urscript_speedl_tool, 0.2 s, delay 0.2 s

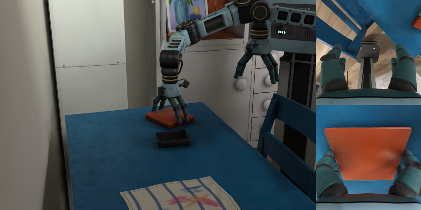R 37 551 1453, -1 100 -1, 61 0 -79, 112, tips 19 -79 123, 19 78 123, -19 78 123, -19 -79 123. L 334 375 1361, 0 100 0, -83 0 56, 112, tips 19 66 131, 19 -66 131, -19 -66 131, -19 66 131. Camera 570, -1 33 94, 100 2 0

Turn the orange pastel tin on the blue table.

speedl(in_tool([0.055, 0.040, 0.005, 0.01, -0.02, -0.66]), a=5) # right
rq_move(0) # right
set_thumb([0.000, 0.000, 0.000]) # right
set_index([0.000, 0.000, 0.000]) # right
set_middle([0.000, 0.000, 0.000]) # right
set_ring([0.000, 0.000, 0.000]) # right
speedl(in_tool([0.000, 0.000, 0.000, 0.00, 0.00, 0.00]), a=5) # left
rq_move(0) # left
set_thumb([0.000, 0.000, 0.000]) # left
set_index([0.000, 0.000, 0.000]) # left
set_middle([0.000, 0.000, 0.000]) # left
set_ring([0.000, 0.000, 0.000]) # left
